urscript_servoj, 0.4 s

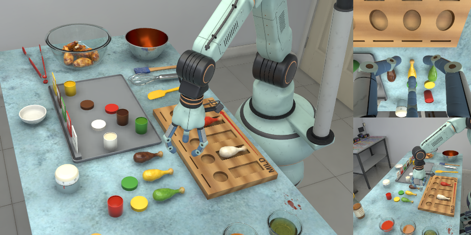R joints -28 10 104 -7 56 -29, 394 204 97, 3 0 -100, 50 87 2, 50, tips 0 -33 146, 29 16 147, -29 17 146. Torso joints 216. Base. Camera 822 978 871, -36 -71 -61, -91 41 7
servoj([-0.4881, 0.1696, 1.8105, -0.1157, 0.9777, -0.5044])
rq_move(165)
set_thumb([0.000, -0.033, 0.146])
set_index([0.029, 0.016, 0.147])
set_middle([-0.029, 0.017, 0.146])
set_torso([0.216])
set_base([0.000, 0.000, 0.0000])

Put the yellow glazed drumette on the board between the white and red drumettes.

servoj([-0.4128, 0.3490, 1.5471, -0.1116, 1.0198, -0.5893])
rq_move(166)
